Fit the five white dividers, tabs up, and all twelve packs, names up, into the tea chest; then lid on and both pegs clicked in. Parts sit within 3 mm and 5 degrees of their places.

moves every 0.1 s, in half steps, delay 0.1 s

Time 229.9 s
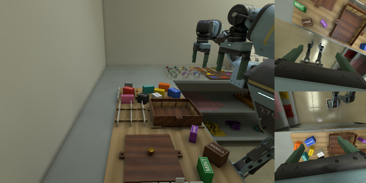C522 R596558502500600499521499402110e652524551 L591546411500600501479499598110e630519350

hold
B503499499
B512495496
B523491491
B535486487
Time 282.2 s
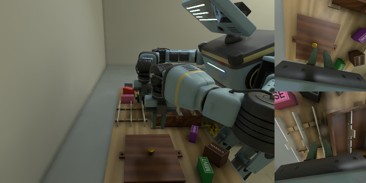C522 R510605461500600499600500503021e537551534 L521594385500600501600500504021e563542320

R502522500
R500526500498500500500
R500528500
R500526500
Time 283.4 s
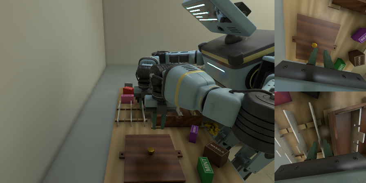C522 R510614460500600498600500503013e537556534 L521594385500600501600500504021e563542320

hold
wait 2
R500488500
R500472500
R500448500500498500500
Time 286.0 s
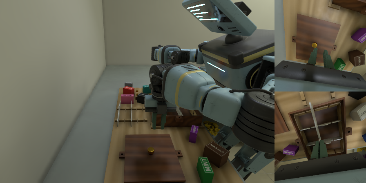C522 R552593454498600499497501600003e535547529 L521594385500600501600500504021e563542320

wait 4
R500504500500500498505
R498510500
R498512500e500500502
R498512500
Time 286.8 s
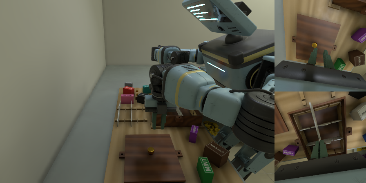C522 R551594454499600499497501600003e535547529 L521594385500600501600500504021e563542320

R500512500
R500510500
R502506500
R504504500
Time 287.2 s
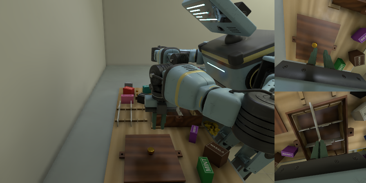C522 R551596454499600499497501600003e535548530 L521594385500600501600500504021e563542320

R504506498506500500500
R502510498510500498500
R498516498512500496500
R496522500510500496500
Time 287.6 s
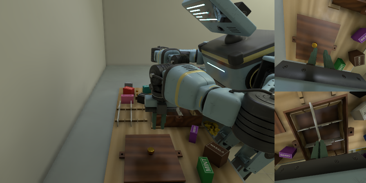C522 R552598454499600503497497600003e535548527 L521594385500600501600500504021e563542320

R498522500506500498500
R498518500
R500510498
R500506496
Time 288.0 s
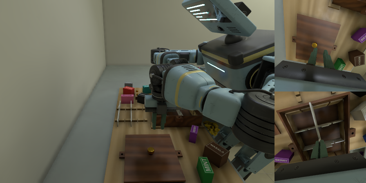C522 R551602454501600508497492600003e534550525 L521594385500600501600500504021e563542320

R500502496
R500502494
hold
hold
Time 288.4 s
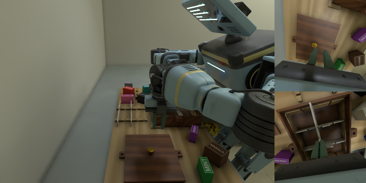C522 R552603453501600508497492600003e534551524 L521594385500600501600500504021e563542320

R500502498496500500500
R500502502492500500500
R500504504488500498500
R500506506490500498500
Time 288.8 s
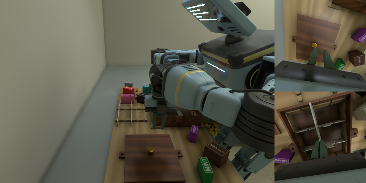C522 R552603453501600506496494600003e534551525 L521594385500600501600500504021e563542320

R498510504492500500500
R498512502494500500500
R500516502
R500520502
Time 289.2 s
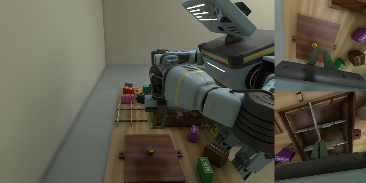C522 R551605454502600499496501600003e536554530 L521594385500600501600500504021e563542320

R500520500
R500516500
R500510500
hold
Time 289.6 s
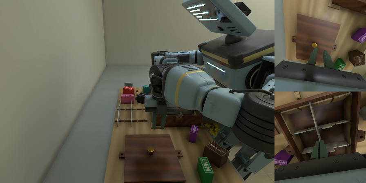C522 R551609454502600499496501600003e536556530 L521594385500600501600500504021e563542320

hold
hold
R500506500
R500514500
R500516500
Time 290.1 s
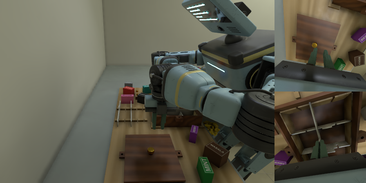C522 R551610454502600499496501600003e536557530 L521594385500600501600500504021e563542320

R500512500
hold
R500502500
hold
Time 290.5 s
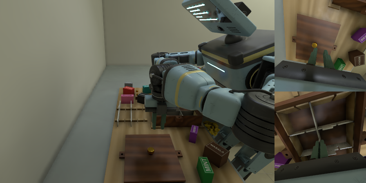C522 R551612454502600499497501600003e536558530 L521594385500600501600500504021e563542320

hold
R500502500500500502515
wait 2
R500500500
R500492500
